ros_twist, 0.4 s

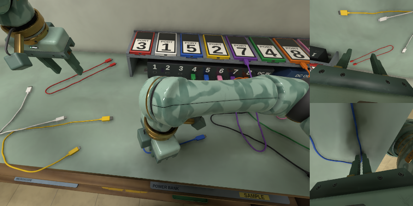R 347 24 838, -5 10 -99, -89 -46 -1, 8. L 503 282 971, 26 0 -97, 0 100 0, 55. Base. Head 6 52. Camera 204 8 1229, 62 6 -78, 10 -100 0

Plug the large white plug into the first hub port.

right_twist: {linear: {x: 0.003, y: -0.006, z: 0.038}, angular: {x: 0.00, y: 0.01, z: 0.00}}
right_gripper: {position: 0.055}
left_twist: {linear: {x: 0.000, y: 0.000, z: 0.000}, angular: {x: 0.00, y: 0.00, z: 0.00}}
left_gripper: {position: 0.055}
cmd_vel: {linear: {x: 0.000, y: 0.000}, angular: {z: 0.000}}
head: {pan: 0.00, tilt: 0.00}
